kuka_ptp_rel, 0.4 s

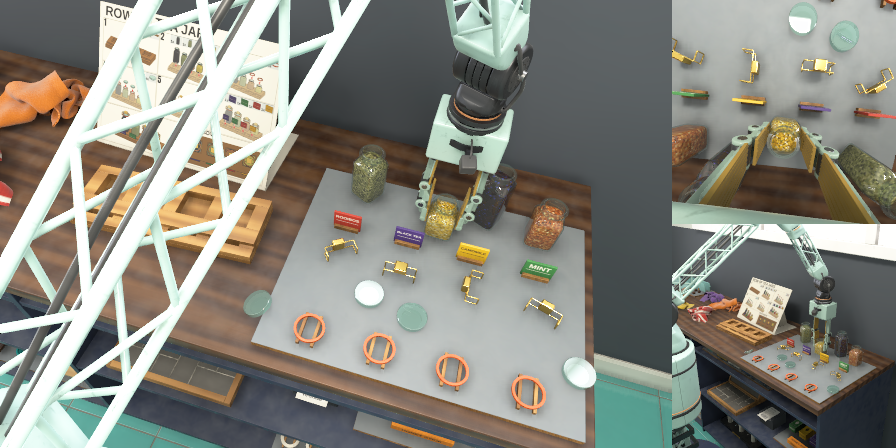R joints 24 44 104 0 32 -23, 733 -318 891, 0 0 -100, 3 100 0, 57. Torso joints 146. Base. Camera 50 -271 1656, 60 15 -78, 29 -96 4

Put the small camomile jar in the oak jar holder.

PTP_REL {A1 -0.73, A2 -4.26, A3 1.09, A4 -0.02, A5 3.19, A6 0.75}
GRIP(47.2)
